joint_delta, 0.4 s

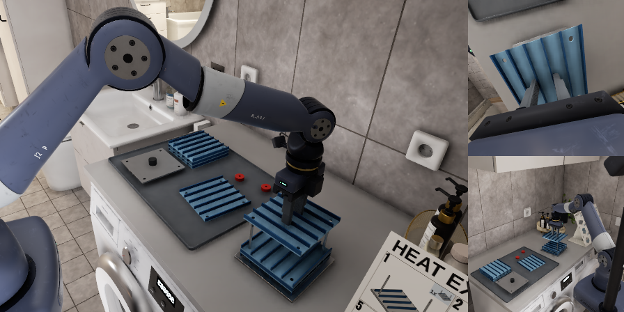R joints 11 55 53 0 72 62, 641 -112 138, -1 0 -100, 95 30 -1, 32. Torso joints 588. Base. Camera 239 -547 618, 42 75 -51, 88 -47 5

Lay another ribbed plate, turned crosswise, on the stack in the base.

R500513507500479500468 B500500500
